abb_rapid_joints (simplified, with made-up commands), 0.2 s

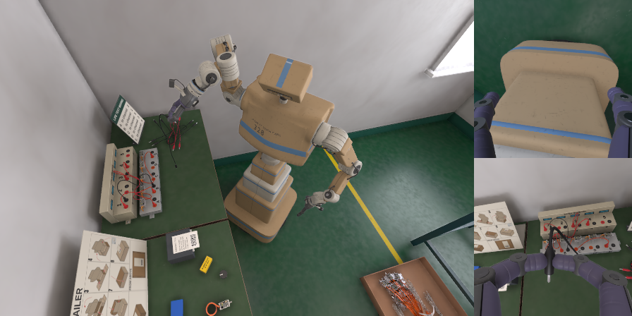R joints 168 3 -133 80 -82 30 -80, 465 -277 1301, 62 -42 -66, -68 -71 -19, 4, tips 0 -14 130, 0 7 131. L joints -32 28 -7 84 -44 -37 -122, 26 315 501, -13 -23 -96, 99 7 -15, 126, tips 0 75 146, 0 -74 147. Torso joints 447. Base. Camera 839 295 1890, -50 -33 -80, -58 82 2
T_ROB_R: MoveAbsJ [167.8,3.0,-133.1,80.5,-82.1,29.6,-79.7], v10, fine, tool0;
T_ROB_R: g_MoveTo 3.8;
T_ROB_R: Set_thumb [0.0,-13.9,130.1];
T_ROB_R: Set_index [0.0,6.5,131.1];
T_ROB_L: MoveAbsJ [-31.9,28.3,-7.4,84.3,-44.5,-37.1,-122.4], v10, fine, tool0;
T_ROB_L: g_MoveTo 126.1;
T_ROB_L: Set_thumb [0.0,74.5,146.0];
T_ROB_L: Set_index [0.0,-74.0,146.6];
Set_torso [447.4];
Set_base [0.0,0.0,0.0];

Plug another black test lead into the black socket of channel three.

T_ROB_R: g_MoveTo 0.0;
T_ROB_R: Set_thumb [0.0,1.1,121.3];
T_ROB_R: Set_index [0.0,-18.5,108.6];
Set_base [0.1,0.1,0.0];
